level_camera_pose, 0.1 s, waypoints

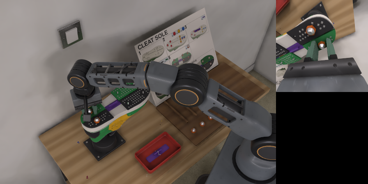R -185 892 662, 0 100 0, -94 0 -34, 27. Camera 1118, -1 77 64, 100 1 0
R454723416500600500406500466027

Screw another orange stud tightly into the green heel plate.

R454723415500600500450500413027
